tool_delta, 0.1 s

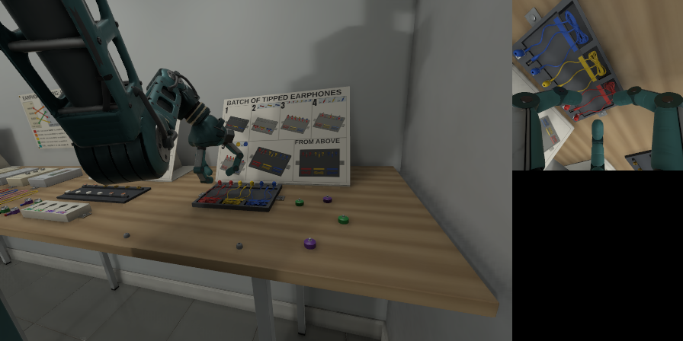R -123 186 570, 2 100 7, -98 3 -20, 50, tips 0 -34 138, 28 16 138, -29 17 138. Base. Camera 255, -3 30 95, 100 10 0

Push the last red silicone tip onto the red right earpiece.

R533506485497506500502t500499500i501500500m498501500 B500500500
